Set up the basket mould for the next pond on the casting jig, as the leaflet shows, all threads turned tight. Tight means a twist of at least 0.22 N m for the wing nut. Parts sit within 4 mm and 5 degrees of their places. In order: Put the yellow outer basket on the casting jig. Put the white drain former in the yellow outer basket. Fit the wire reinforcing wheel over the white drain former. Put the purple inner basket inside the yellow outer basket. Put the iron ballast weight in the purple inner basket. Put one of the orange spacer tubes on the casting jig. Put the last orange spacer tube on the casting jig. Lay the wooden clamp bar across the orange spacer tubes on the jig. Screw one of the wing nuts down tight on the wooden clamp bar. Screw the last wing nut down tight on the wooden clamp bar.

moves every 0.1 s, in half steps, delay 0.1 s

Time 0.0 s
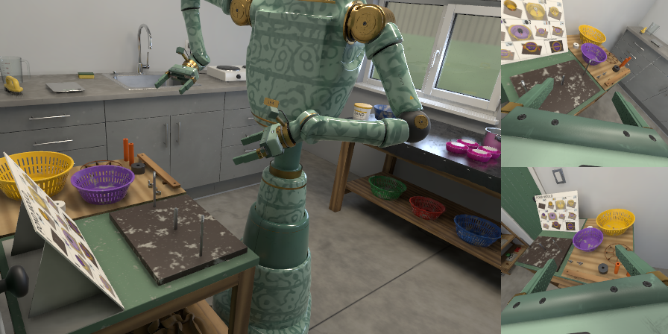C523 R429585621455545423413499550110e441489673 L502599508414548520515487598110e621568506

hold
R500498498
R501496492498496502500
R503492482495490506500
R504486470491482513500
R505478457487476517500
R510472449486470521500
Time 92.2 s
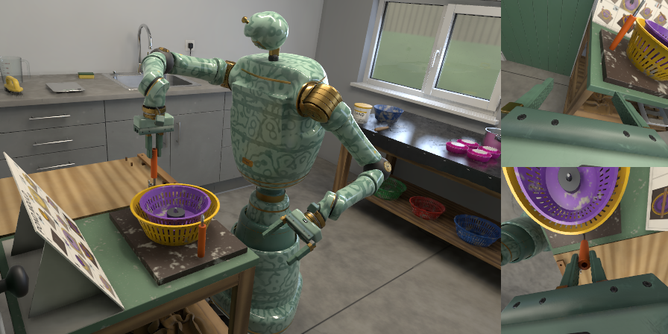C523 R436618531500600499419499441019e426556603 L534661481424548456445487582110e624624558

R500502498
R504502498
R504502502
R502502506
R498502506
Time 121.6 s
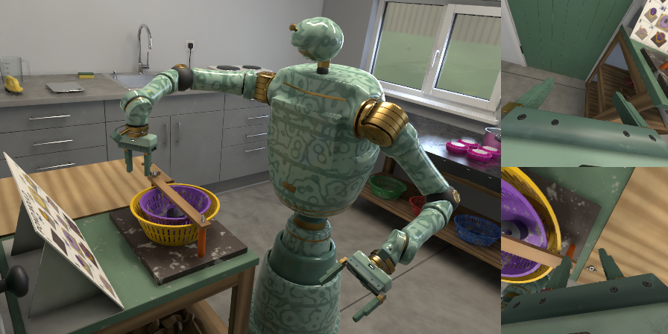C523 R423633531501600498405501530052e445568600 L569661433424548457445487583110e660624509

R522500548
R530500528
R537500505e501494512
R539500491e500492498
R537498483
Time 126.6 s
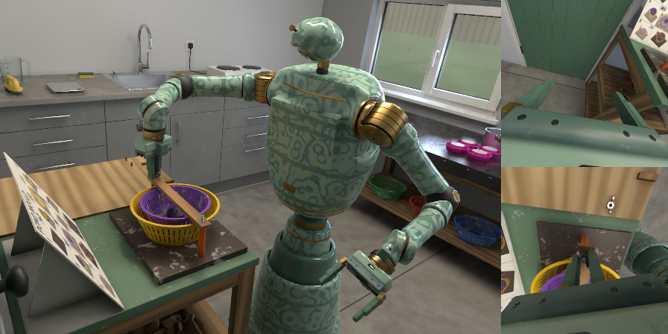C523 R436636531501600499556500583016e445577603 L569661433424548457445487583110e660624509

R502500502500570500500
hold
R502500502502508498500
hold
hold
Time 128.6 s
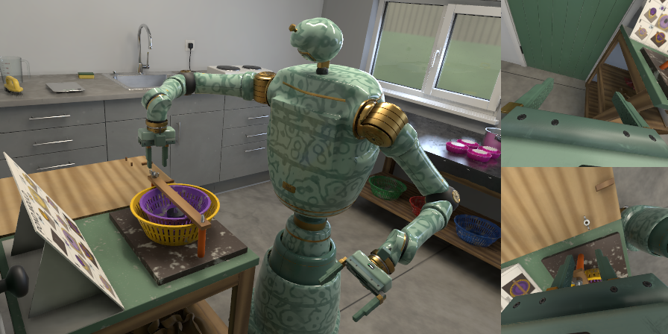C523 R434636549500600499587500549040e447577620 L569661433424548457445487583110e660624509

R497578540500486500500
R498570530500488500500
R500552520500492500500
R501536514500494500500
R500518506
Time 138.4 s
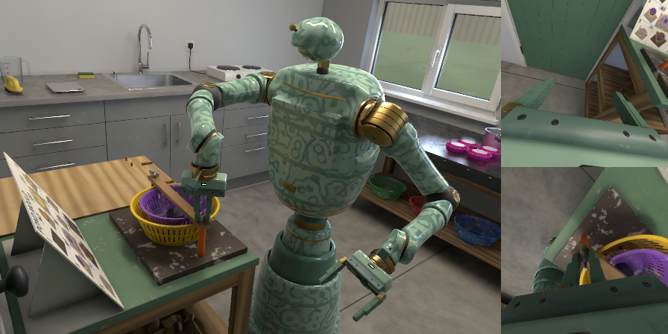C523 R481635471501600500400501503017e474570541 L569661433424548457445487583110e660624509

R498484498
hold
R500498500
hold
hold
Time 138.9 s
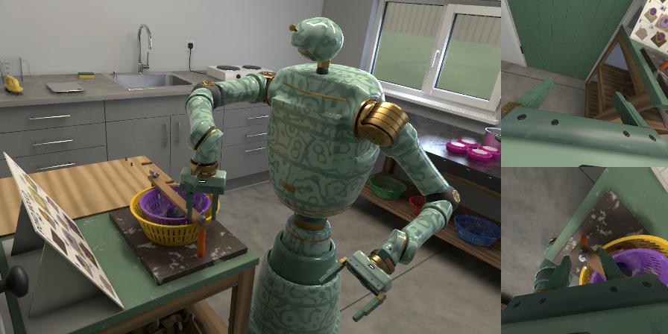C523 R481633470501600500400501503052e474569542 L569661433424548457445487583110e660624509

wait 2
R486498481
R471496466
R466496471
R463498487
R462500501
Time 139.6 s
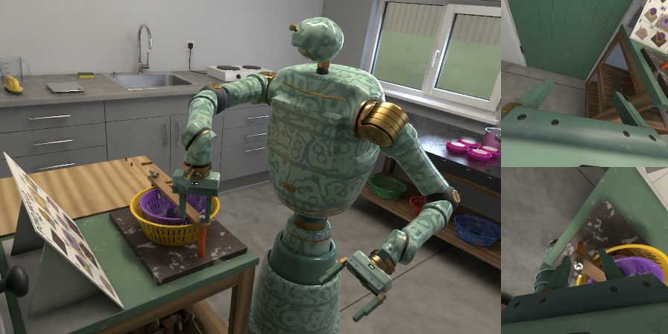C523 R476632465501600500400501503052e480570537 L569661433424548457445487583110e660624509

R461500509500502502500
R470500526
R483500543
R498500552
R508500552
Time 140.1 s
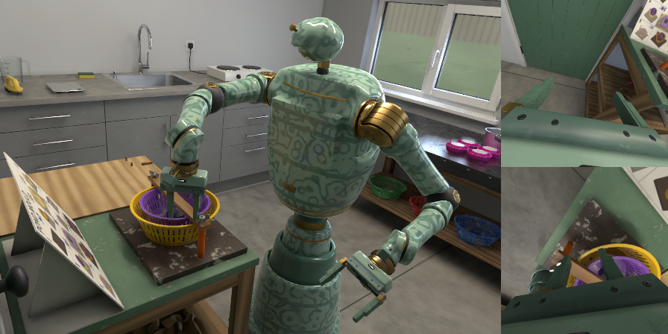C523 R469633469501600500400501504052e474570541 L569662433424548457445487583110e660624509

R523498536
R535498517e487504513
R542500501
R540500493
R528500476
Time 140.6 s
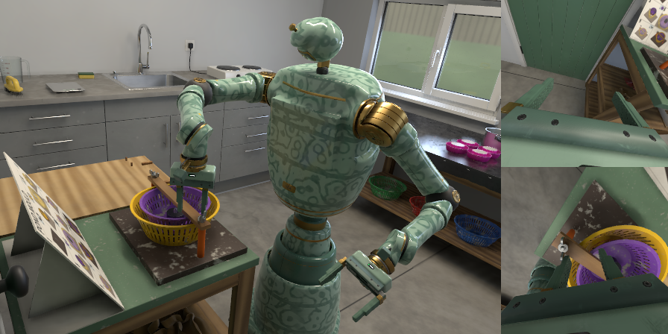C523 R474633476500600500400500504051e467569548 L569661433424548457445487583110e660624509

R515498459
R500498448
R492500448
R479500466
R467500487
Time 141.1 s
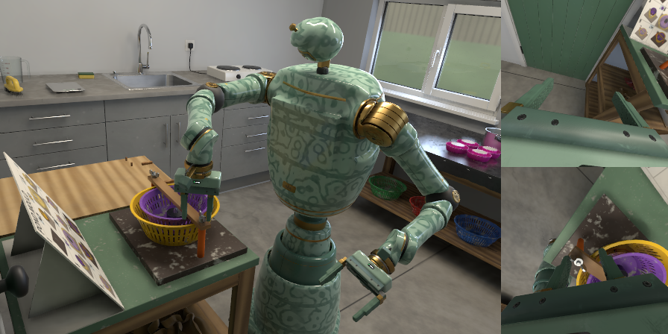C523 R477633466501600500400501504052e478570538 L569661433424548457445487583110e660624509

R458498501
R461500509
R470500526
R485500543
R496498552
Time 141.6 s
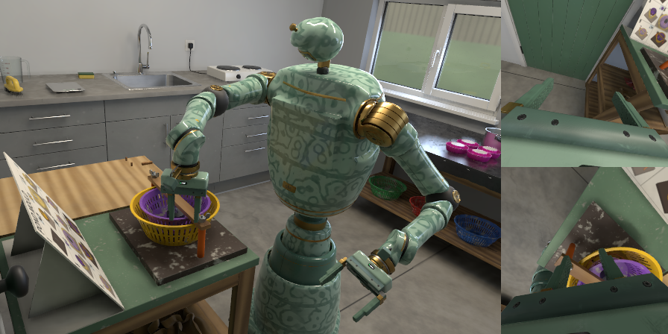C523 R469633467501600500400501504052e478571538 L569662433424548457445487583110e660624509

R508498552
R523500536
R535500517
R540500503
R540498493
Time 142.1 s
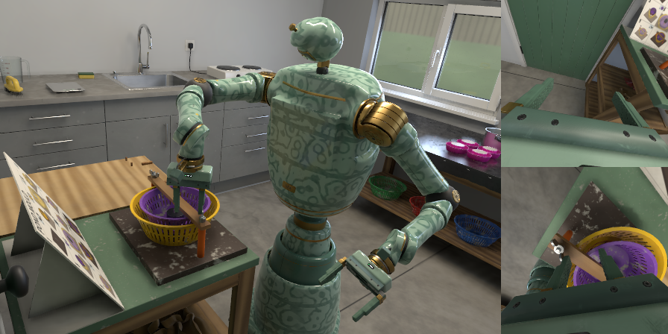C523 R471633476500600499400500504052e467569548 L569661433424548457445487583110e660624509

R528498476
R515498459
R500500448
R492500448
R479500466
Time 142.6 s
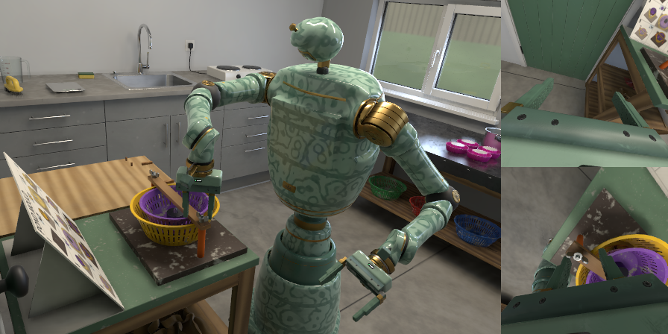C523 R478633469501600500400501504052e475570541 L569661433424548457445487583110e660624509

R467498487
R458498501
R459500509
R470500526
R485500543
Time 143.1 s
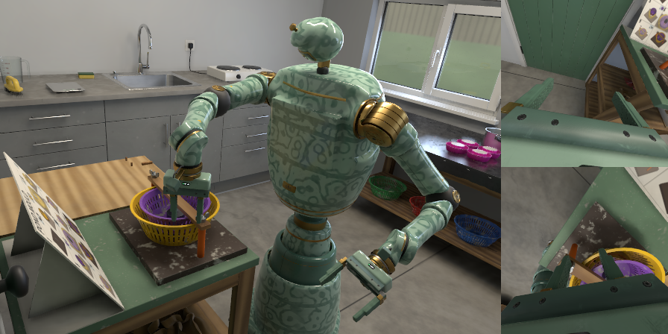C523 R470633465501600500400501504052e481571536 L569661433424548457445487583110e660624509

R498500554
R508500554
R523500536
R535498515
R542498501
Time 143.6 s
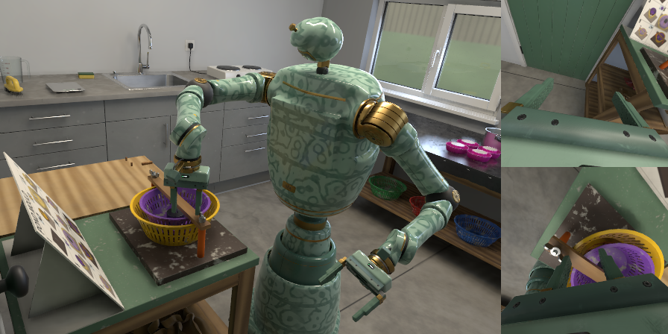C523 R469633476500600499400500504052e467569548 L569661433424548457445487583110e660624509

R541498491
R528498476
R515500459
R500500448
R492500448
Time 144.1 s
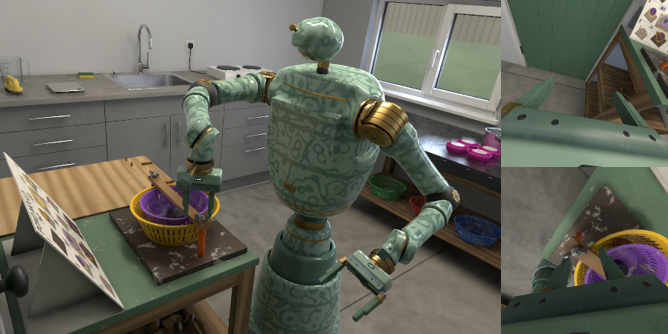C523 R478633472500600500400500504052e472569543 L569661433424548457445487583110e660624509

R479500466
R467500487
R458498501
R459498509
R470500526
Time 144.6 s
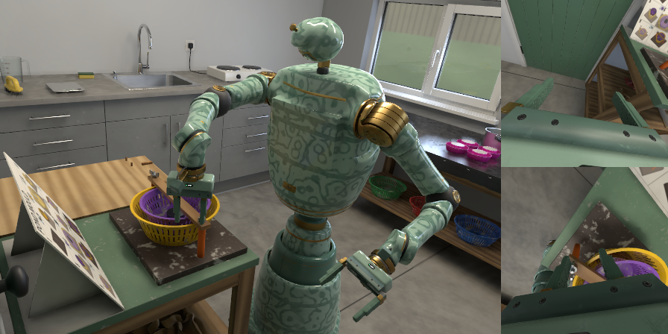C523 R473633465501600500400501504052e482571536 L569661433424548457445487583110e660624509

R485500543
R500500554
R508500554
R515500537
R517498517
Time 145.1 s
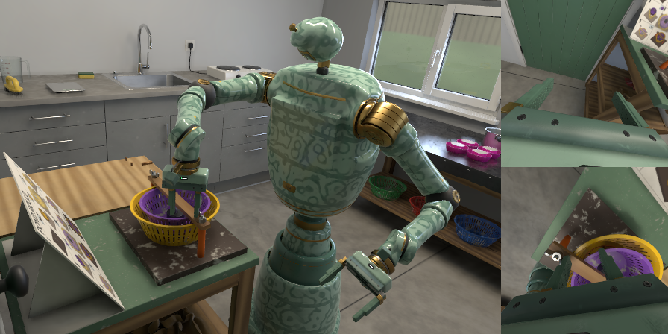C523 R469634475500600500400500504052e468569546 L569661433424548457445487583110e660624509

R514498505
hold
hold
hold
R507498511500498498500
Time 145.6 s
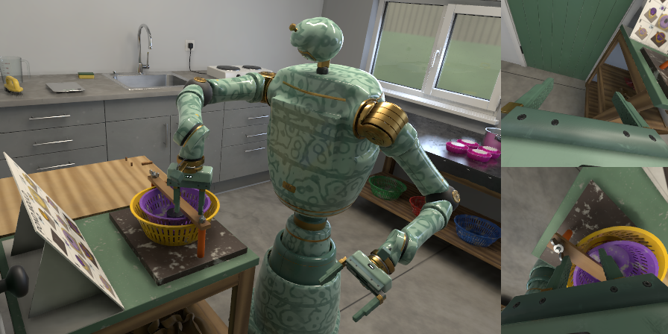C523 R471634477500600500400500504052e467569548 L569661433424548457445487583110e660624509

R516498521e483504517
R529498514e491506509
R542502493
R539506465500498500500
R528510448500498500484
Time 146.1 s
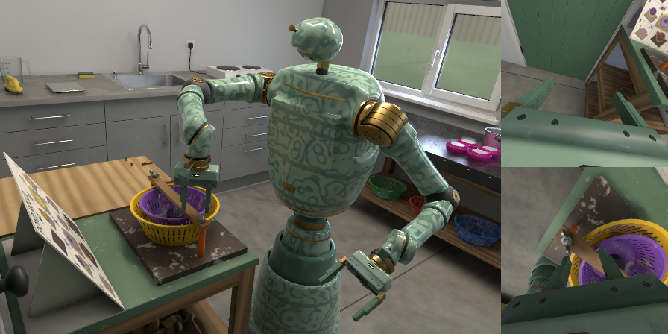C523 R475633479501600500400501503052e466569549 L569661433424548457445487583110e660624509

R517510459
R508508479
hold
R502500500
R500498500500500500472
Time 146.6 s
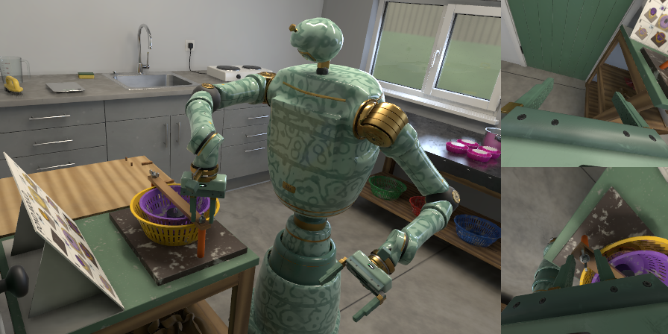C523 R481636470501600500400501502036e474571542 L569661433424548457445487583110e660624509

hold
hold
hold
R502498500500508500500
R502498500500546500500
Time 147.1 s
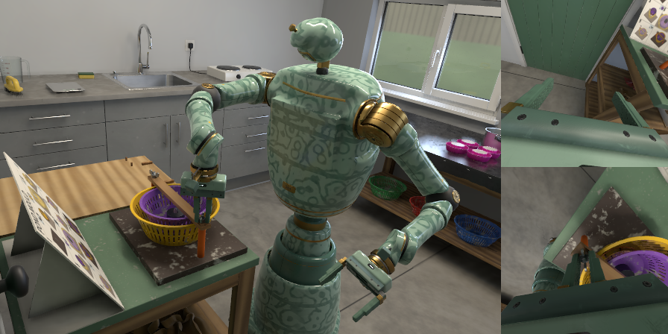C523 R481636470501600500400501503017e474571542 L569661433424548457445487583110e660624509

R502498500500588500500
R502498500500610500500
R500498500500614500500
R500498500500614500500
R500498500500614500500
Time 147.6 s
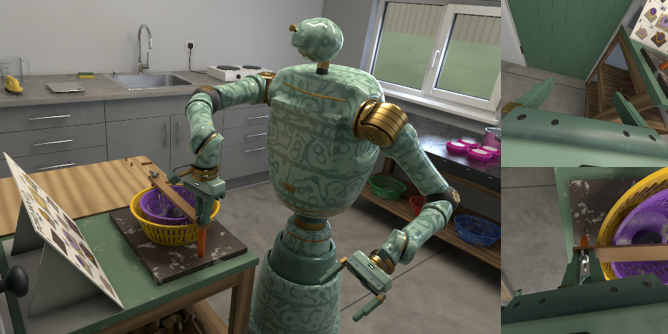C523 R481636470501600500435501576017e473573542 L569661433424548457445487583110e660624509

R500498500500612500500
R500498500502612500500
R500498500502614500500e504518502
R500498502500616500500
R500498502500614500500
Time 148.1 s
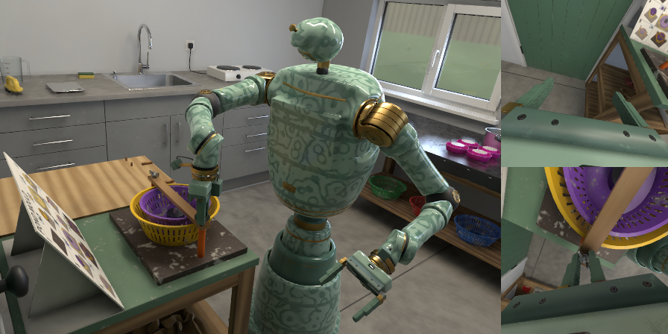C523 R481636470501600500531500595016e474576542 L569661433424548457445487583110e660624509

R500498502502606500500
R502498502502570500500
hold
hold
hold
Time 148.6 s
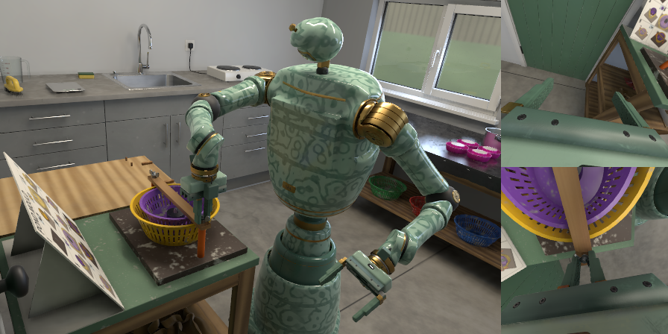C523 R481636470501600500579499561017e474579542 L569661433424548457445487583110e660624509

R502498502500504500528
hold
hold
hold
R500490500
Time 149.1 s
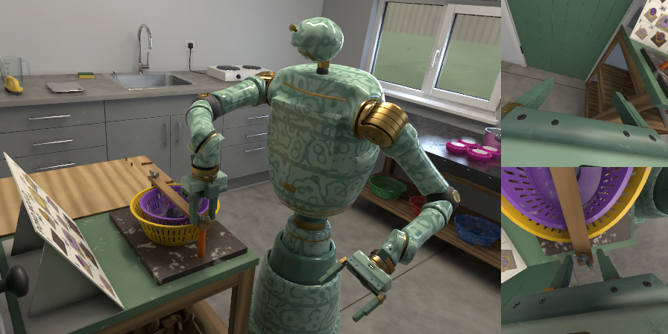C523 R481636470501600500580499559045e474579542 L569661433424548457445487583110e660624509

R500472500
R499452508496500500509
R496436524492500503500
R493428543486500505517
R491430561480500506500
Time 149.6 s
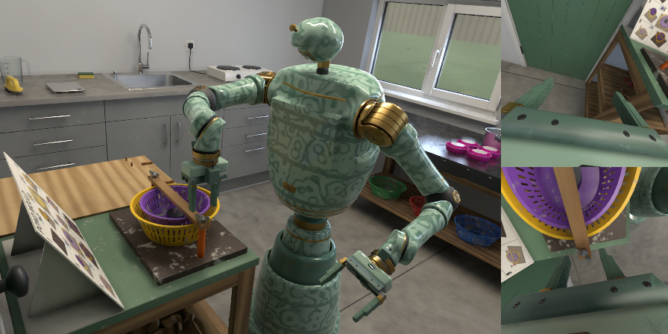C523 R481625473499600496580503559067e470574545 L569661433424548457445487583110e660624509

R488436569476500506513
R487442567479500508500
R492452555482500505506
R495464539488500503500
R496478522492500503500
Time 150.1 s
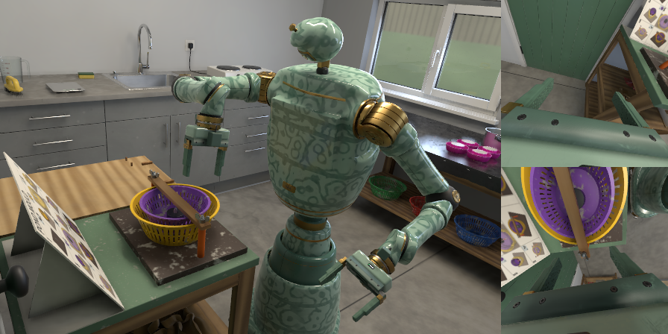C523 R478610489494597477580519557090e454570565 L569661433424548457445487583110e660624509

R499492510
hold
hold
hold
hold
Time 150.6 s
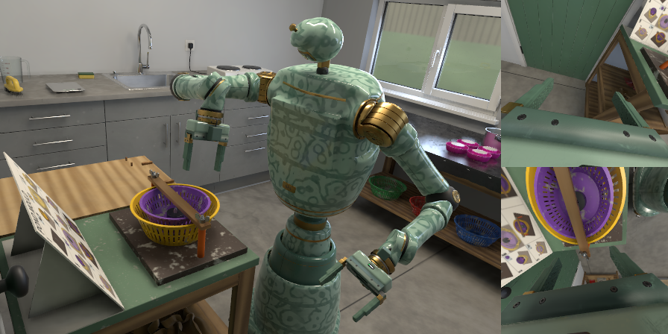C523 R477608490493596475580521557090e453569569 L569661433424548457445487583110e660624509

hold
hold
hold
hold
hold
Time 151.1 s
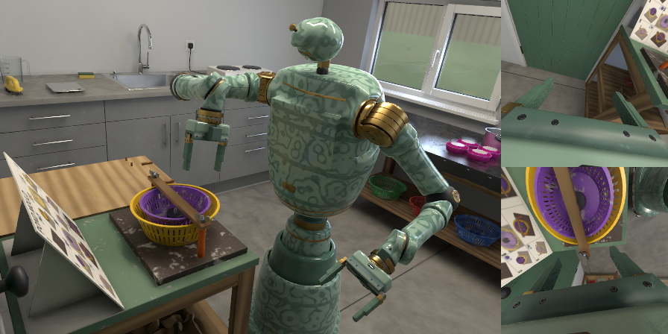C523 R477608490493597475580521557090e453569569 L569661433424548457445487583110e660624509

done
